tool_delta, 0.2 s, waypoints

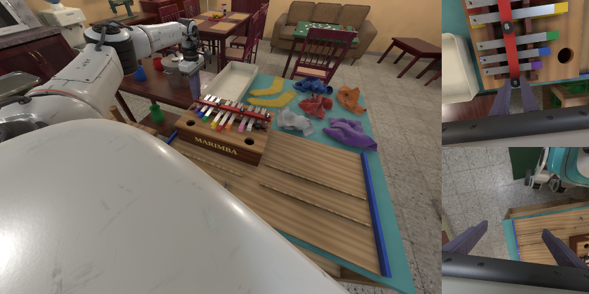R 393 88 -114, 0 100 0, -74 0 67, 128. L -119 410 650, 0 100 0, -39 0 -92, 21. Base. Head 42 52. Camera 585, 0 78 62, 100 0 0

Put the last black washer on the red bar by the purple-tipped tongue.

R499501500 L500500506500499502479 E499500
